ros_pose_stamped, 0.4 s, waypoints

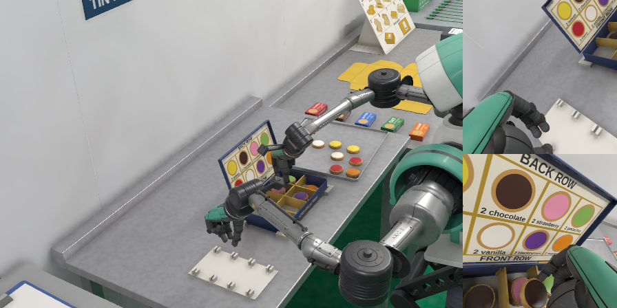R 550 -21 67, -1 0 -100, 78 -62 0, 25, tips 15 19 124, 15 74 125, 6 44 67, -10 41 59, -22 40 54. L 486 359 130, 0 -1 -100, -93 36 0, 14, tips 15 -32 124, 23 -62 126, 7 -61 125, -10 -40 66, -21 -39 59. Base. Camera -230 1365 1089, 49 -71 -50, -84 -53 -7
right_pose: {position: {x: 0.5503, y: -0.0205, z: 0.0667}, orientation: {x: -0.900, y: -0.435, z: 0.004, w: 0.001}}
right_gripper: {position: 0.0251}
right_thumb: {thumb_x: 0.0148, thumb_y: 0.0186, thumb_z: 0.1243}
right_index: {index_x: 0.0147, index_y: 0.0738, index_z: 0.1252}
right_middle: {middle_x: 0.0064, middle_y: 0.0436, middle_z: 0.0667}
right_ring: {ring_x: -0.0099, ring_y: 0.0413, ring_z: 0.0595}
right_little: {little_x: -0.0216, little_y: 0.0403, little_z: 0.0538}
left_pose: {position: {x: 0.4858, y: 0.3594, z: 0.1301}, orientation: {x: 0.567, y: -0.824, z: 0.003, w: 0.001}}
left_gripper: {position: 0.0143}
left_thumb: {thumb_x: 0.0151, thumb_y: -0.0323, thumb_z: 0.1244}
left_index: {index_x: 0.0233, index_y: -0.0618, index_z: 0.1257}
left_middle: {middle_x: 0.0066, middle_y: -0.0614, middle_z: 0.1254}
left_ring: {ring_x: -0.0097, ring_y: -0.0404, ring_z: 0.0657}
left_little: {little_x: -0.0211, little_y: -0.0395, little_z: 0.0594}
base: {forward: 0.0000, left: 0.0000, turn_left: 0.000}

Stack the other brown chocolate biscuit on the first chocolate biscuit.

right_pose: {position: {x: 0.5630, y: 0.0418, z: 0.0667}, orientation: {x: -0.906, y: -0.423, z: 0.000, w: -0.002}}
right_gripper: {position: 0.0108}
right_thumb: {thumb_x: 0.0138, thumb_y: 0.0246, thumb_z: 0.1233}
right_index: {index_x: 0.0155, index_y: 0.0688, index_z: 0.1244}
right_middle: {middle_x: 0.0063, middle_y: 0.0436, middle_z: 0.0671}
right_ring: {ring_x: -0.0101, ring_y: 0.0412, ring_z: 0.0597}
right_little: {little_x: -0.0205, little_y: 0.0402, little_z: 0.0548}
left_pose: {position: {x: 0.4847, y: 0.3589, z: 0.1298}, orientation: {x: 0.567, y: -0.824, z: 0.004, w: 0.001}}
left_gripper: {position: 0.0147}
left_thumb: {thumb_x: 0.0152, thumb_y: -0.0324, thumb_z: 0.1244}
left_index: {index_x: 0.0233, index_y: -0.0614, index_z: 0.1258}
left_middle: {middle_x: 0.0066, middle_y: -0.0615, middle_z: 0.1254}
left_ring: {ring_x: -0.0097, ring_y: -0.0404, ring_z: 0.0656}
left_little: {little_x: -0.0209, little_y: -0.0395, little_z: 0.0594}
base: {forward: 0.0001, left: -0.0005, turn_left: 0.000}
